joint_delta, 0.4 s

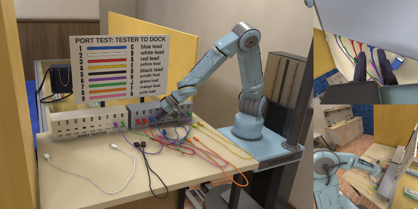R joints -30 26 -41 127 -24 -15 116, 572 -66 76, 67 -21 -71, -74 -18 -65, 21. Torso joints 429. Base. Camera 1057 973 599, -39 -84 -38, -91 41 5

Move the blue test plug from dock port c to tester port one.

R436549420583711235585500 B500500500
